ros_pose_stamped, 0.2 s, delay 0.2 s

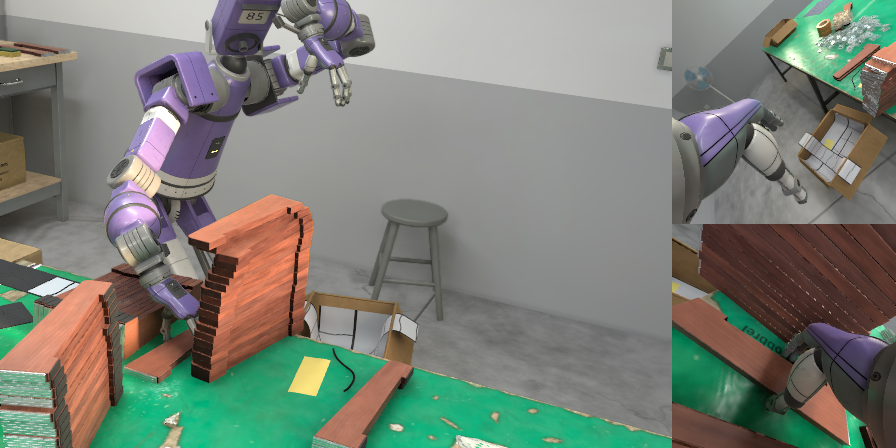R 498 -611 765, 0 -2 -100, 99 14 0, 70, tips 15 4 124, 21 89 125, 4 90 125, -12 91 122. L 432 -71 1197, -8 0 -100, -100 0 8, 96, tips 15 12 123, 21 -106 124, 4 -106 125, -13 -107 122. Camera 1512 -1701 1584, -49 80 -34, 83 55 7
right_pose: {position: {x: 0.4981, y: -0.6110, z: 0.7646}, orientation: {x: 0.655, y: 0.756, z: -0.005, w: 0.008}}
right_gripper: {position: 0.0698}
right_thumb: {thumb_x: 0.0155, thumb_y: 0.0045, thumb_z: 0.1244}
right_index: {index_x: 0.0211, index_y: 0.0887, index_z: 0.1249}
right_middle: {middle_x: 0.0045, middle_y: 0.0899, middle_z: 0.1251}
right_ring: {ring_x: -0.0121, ring_y: 0.0905, ring_z: 0.1216}
left_pose: {position: {x: 0.4318, y: -0.0709, z: 1.1975}, orientation: {x: 0.706, y: -0.707, z: -0.028, w: 0.030}}
left_gripper: {position: 0.0960}
left_thumb: {thumb_x: 0.0150, thumb_y: 0.0120, thumb_z: 0.1231}
left_index: {index_x: 0.0211, index_y: -0.1057, index_z: 0.1242}
left_middle: {middle_x: 0.0039, middle_y: -0.1062, middle_z: 0.1253}
left_ring: {ring_x: -0.0126, ring_y: -0.1069, ring_z: 0.1215}

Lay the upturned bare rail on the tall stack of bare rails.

right_pose: {position: {x: 0.4983, y: -0.6109, z: 0.7648}, orientation: {x: 0.654, y: 0.756, z: -0.006, w: 0.008}}
right_gripper: {position: 0.0578}
right_thumb: {thumb_x: 0.0155, thumb_y: 0.0104, thumb_z: 0.1244}
right_index: {index_x: 0.0211, index_y: 0.0817, index_z: 0.1249}
right_middle: {middle_x: 0.0045, middle_y: 0.0838, middle_z: 0.1251}
right_ring: {ring_x: -0.0121, ring_y: 0.0843, ring_z: 0.1216}
left_pose: {position: {x: 0.4316, y: -0.0708, z: 1.1972}, orientation: {x: 0.706, y: -0.707, z: -0.028, w: 0.030}}
